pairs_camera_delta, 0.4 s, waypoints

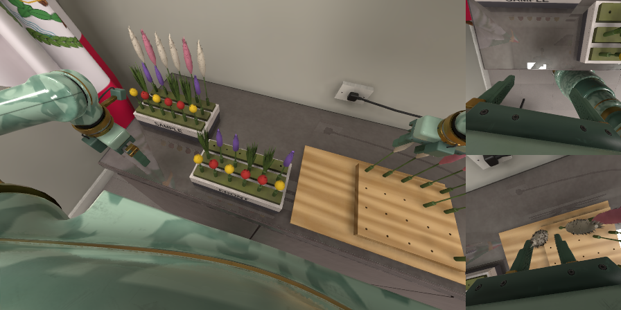R 476 -25 503, 13 20 97, 92 34 -20, 44. L -284 -9 508, 3 45 89, 85 46 -27, 110. Base. Camera 637, 0 -50 -86

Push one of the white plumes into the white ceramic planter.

R: position x=+6 y=-11 z=+7 rotation rx=+0.3 ry=+3.3 rz=+5.3 | L: position x=+0 y=+0 z=+0 | base forward=+0 left=+0 turn_left=+0.0
